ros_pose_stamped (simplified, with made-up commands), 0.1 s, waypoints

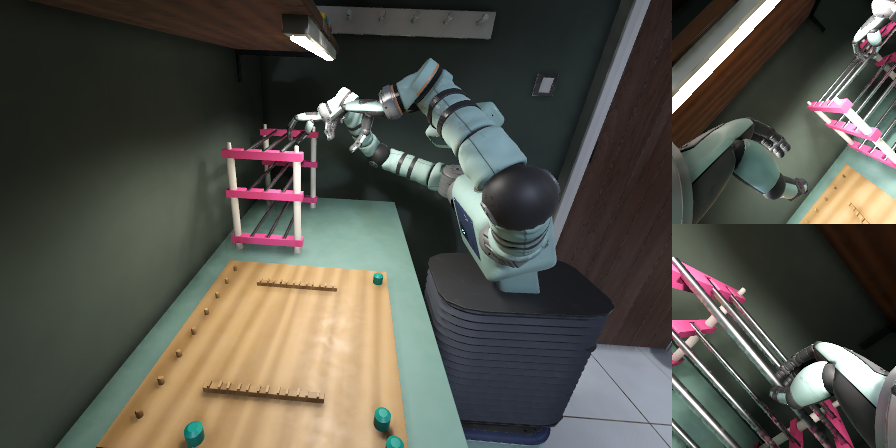R 713 -184 315, 41 0 -91, 91 9 40, 8, tips 12 32 104, 19 54 106, 3 52 106. L 541 170 385, 42 -7 -90, -89 16 -43, 40, tips 13 -11 105, 17 -64 105, 4 -65 106. Base. Camera 509 869 512, 5 -90 -42, -100 -7 4
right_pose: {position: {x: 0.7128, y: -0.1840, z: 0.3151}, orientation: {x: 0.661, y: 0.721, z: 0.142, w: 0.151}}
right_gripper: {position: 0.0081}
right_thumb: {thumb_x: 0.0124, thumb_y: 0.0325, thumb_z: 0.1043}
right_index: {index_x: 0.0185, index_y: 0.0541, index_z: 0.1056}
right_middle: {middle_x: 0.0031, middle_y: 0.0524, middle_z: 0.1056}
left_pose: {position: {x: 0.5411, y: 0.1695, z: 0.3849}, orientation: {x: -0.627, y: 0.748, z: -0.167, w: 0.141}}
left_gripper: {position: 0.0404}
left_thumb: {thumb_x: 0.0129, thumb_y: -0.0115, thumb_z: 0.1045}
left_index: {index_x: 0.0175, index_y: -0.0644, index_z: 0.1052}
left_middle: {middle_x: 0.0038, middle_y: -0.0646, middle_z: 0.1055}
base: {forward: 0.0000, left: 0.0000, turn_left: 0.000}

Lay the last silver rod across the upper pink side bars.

right_pose: {position: {x: 0.7125, y: -0.1840, z: 0.3101}, orientation: {x: 0.661, y: 0.721, z: 0.142, w: 0.151}}
right_gripper: {position: 0.0000}
right_thumb: {thumb_x: 0.0118, thumb_y: 0.0382, thumb_z: 0.1025}
right_index: {index_x: 0.0187, index_y: 0.0522, index_z: 0.1059}
right_middle: {middle_x: 0.0034, middle_y: 0.0476, middle_z: 0.1037}
left_pose: {position: {x: 0.5411, y: 0.1699, z: 0.3849}, orientation: {x: -0.627, y: 0.748, z: -0.167, w: 0.141}}
left_gripper: {position: 0.0406}
left_thumb: {thumb_x: 0.0127, thumb_y: -0.0110, thumb_z: 0.1044}
left_index: {index_x: 0.0177, index_y: -0.0653, index_z: 0.1059}
left_middle: {middle_x: 0.0039, middle_y: -0.0647, middle_z: 0.1052}
base: {forward: -0.0001, left: -0.0009, turn_left: 0.000}
